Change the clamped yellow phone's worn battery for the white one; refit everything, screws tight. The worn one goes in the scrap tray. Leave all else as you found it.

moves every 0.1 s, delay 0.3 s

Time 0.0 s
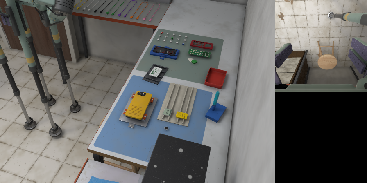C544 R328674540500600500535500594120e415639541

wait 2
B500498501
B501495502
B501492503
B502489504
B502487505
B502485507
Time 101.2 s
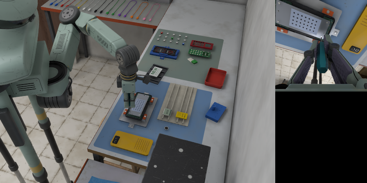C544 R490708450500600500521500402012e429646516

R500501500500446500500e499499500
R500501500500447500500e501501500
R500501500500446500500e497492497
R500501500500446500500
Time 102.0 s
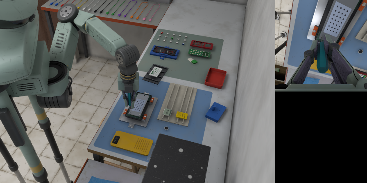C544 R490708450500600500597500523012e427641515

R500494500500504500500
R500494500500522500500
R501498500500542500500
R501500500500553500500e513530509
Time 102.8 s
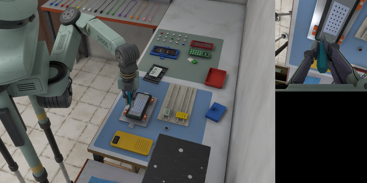C544 R490706450500600500598500482012e431652518

R500500499500554500500e505509501
R500500499500554500500e503504500
R500501500500553500500e500500500
R501501500500554500500e502505501
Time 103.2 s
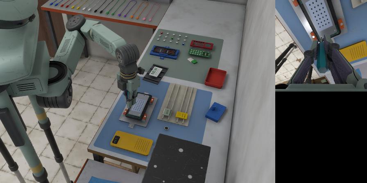C544 R490707450500600500556500417012e434660520

R500500500500554500500e500498499
R500500500500554500500e500498499
R500500500500554500500e499496499
R500501500500554500500e501502500
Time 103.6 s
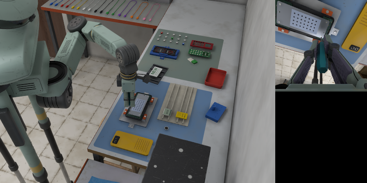C544 R490707450500600500491500400012e435661520

R500500500500554500500e500500500
R500500499500555500500e501503501
R500500500500555500500e500500500
R500501500500554500500e502504500
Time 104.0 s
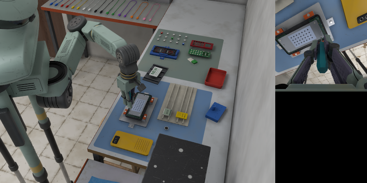C544 R490707450500600500423500436012e435660520

R499500500500555500500e500499499
R499500499500555500500e501502500
R500500500500553500500e500500500
R500501500500554500500e498495499
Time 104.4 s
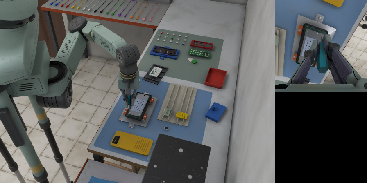C544 R490707450500600500400500510012e435661520

R500501501500550500500e498496499
R500502501500533500500
R501503500
R500502499500502500500
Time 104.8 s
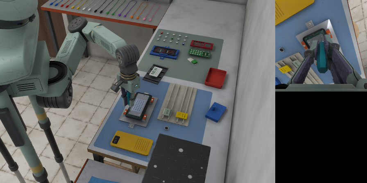C544 R490707450500600500437500578012e435660520

R499501498
R499501500
R500501502
R499501500
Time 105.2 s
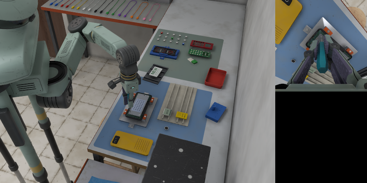C544 R490708450500600500462500593012e435661520

R498501498
R499501500
R500501502
hold
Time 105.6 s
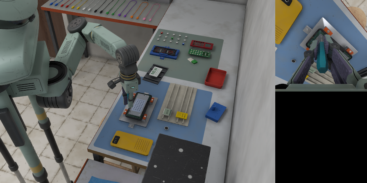C544 R490708450500600500462500593012e434661520

R500501500
hold
hold
R500501500501478500500
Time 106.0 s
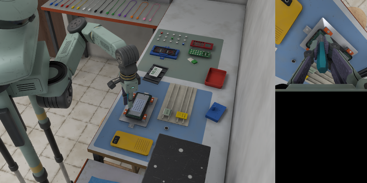C544 R490708450500600499462501593012e434662520

R500501500501456500500
R501501500500447500500e490471494
R501501500500445500500
R500501500500445500500
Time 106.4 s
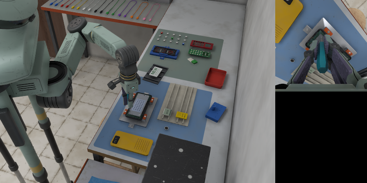C544 R490708450500600500452500588012e434660520

R500501500500445500500e494483495
R500501500500445500500e497491497
R500501500500446500500e501502500
R500501500500445500500e499498499
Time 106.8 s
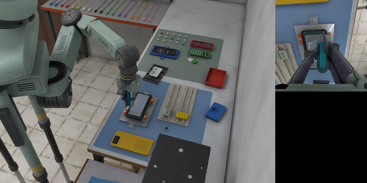C544 R490708450500600500404500528012e430648517

R500501500500446500500e501500500
R500501500500446500500e500500501
R500501500500447500500e500502502
R500501501499447500500e500504501
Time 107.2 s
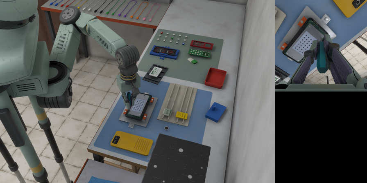C544 R490708450500600500418500442012e429646516

R500501501500446500500e499501501
R500501500500445500500e501503501
R500501500500445500500e499497499
R500501500500447500500e500500500
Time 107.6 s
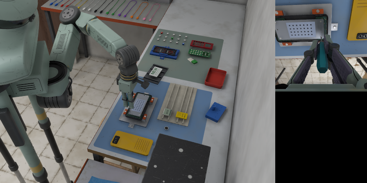C544 R490708450500600500473500404012e429646517

R500501500500445500500e499500500
R500501500500445500500e500502501
R500501500500446500500e501503501
R500501500500446500500e500500500
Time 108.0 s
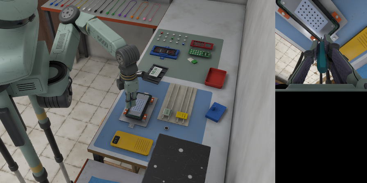C544 R490708450500600500550500413012e429646517

R500501500500447500500
R500501500500446500500e493481493
R500501500501450500500e499492497
R500501500500468500500
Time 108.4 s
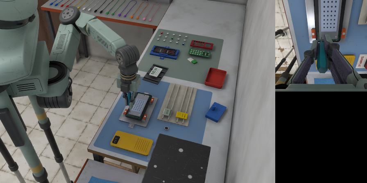C544 R490708450500600500597500475012e429646517

R500500500500488500500
R500497500
R500494500500504500500
R500494500500522500500e504513505
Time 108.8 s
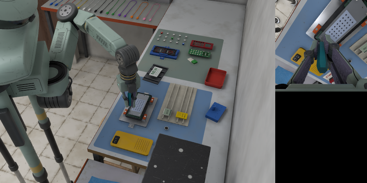C544 R490708450500600500592500540012e427642515

R500497500500542500500e509525509
R501500500500552500500
R501501500500554500500e509520506
R500501500500554500500
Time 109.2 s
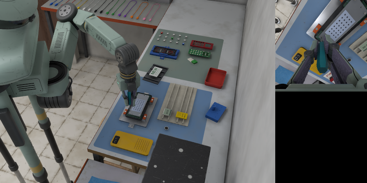C544 R490706450500600500595500530012e427644516

R500500500501554500500
R501500500501553500500
R501501500500554500500e505511502
R500501500500554500500e503508501
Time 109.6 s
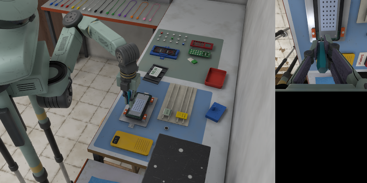C544 R490706450500600500589500454012e431654519

R500500500500554500500e500500500
R500500500500554500500e502504500
R500500500500555500500e499499500
R500501500500554500500e501503500
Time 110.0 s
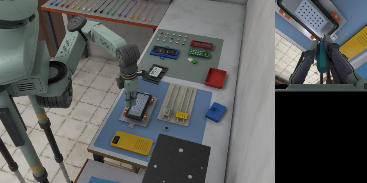C544 R490707450500600500531500405012e434660520

R500500500500554500500e500498499
R500500499500553500500e500499500
R500500499500555500500e500496499
R500501500500555500500e501502500
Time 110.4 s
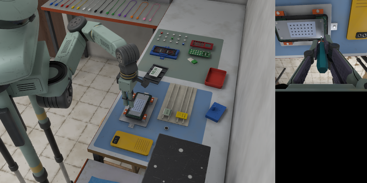C544 R490707450500600500446500416012e435661520

R500501500500554500500e499500500
R500500500500554500500e501502500
R499500500500554500500e500499499
R500500500500554500500e501502500
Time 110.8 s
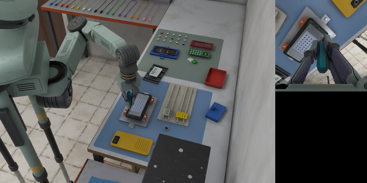C544 R490707450500600500402500479012e435660520

R499501500500554500500e499500500
R500500500500554500500e501502500
R500500500501550500500e500498500
R501502500500533500500e499498500
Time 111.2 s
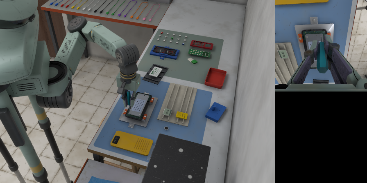C544 R490707450500600500411500546012e435661520

R500503500500512500500
R499502499
R499501498
R500501500
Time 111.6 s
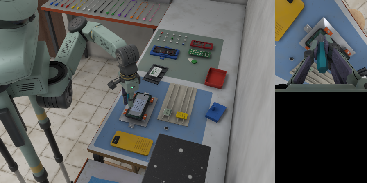C544 R490707450500600500459500591012e435660520

R501501502
R500500501
R499500499
R499500500
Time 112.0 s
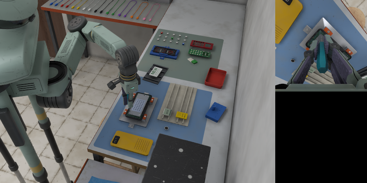C544 R490708450500600501461500592012e435660520

R500500502
hold
R500501500
hold
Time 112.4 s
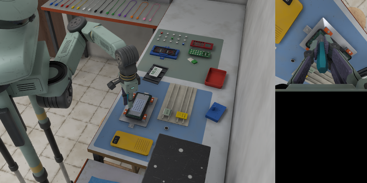C544 R490708450501600500460500592012e434660520

hold
R500501500
hold
hold
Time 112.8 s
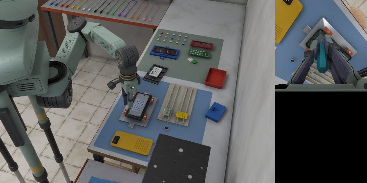C544 R490708450500600500460500592012e434661520

R500501500500478501500
R501501500500455501500
R500501500500444500500
R500501500500445500500
R500501500500444500500
R500501500500443500500e494483495
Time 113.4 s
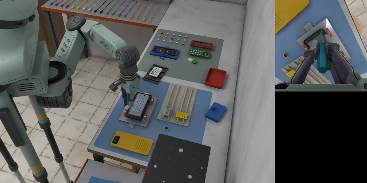C544 R490708450500600500434500575012e433656519

R500501500500444500500e497493498
R500501500500445500500e501500500
R500501500500444500500e502503501
R500501500500445500500e500500500
